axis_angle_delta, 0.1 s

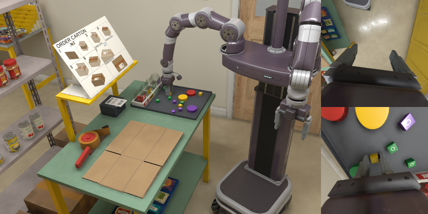R 147 -586 24, 0 1 -100, 95 31 0, 32. L 399 302 304, 0 0 -100, 0 100 0, 94. Base. Camera 1380 639 1080, -57 -61 -56, -69 72 -8

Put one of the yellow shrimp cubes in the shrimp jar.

right position: 0.0 0.0 0.0; rotation: 0.86 0.50 -0.08 0.1; gripper: 0.0
left rotation: -0.78 -0.62 0.09 0.1
base: 0.0 0.0 0.0
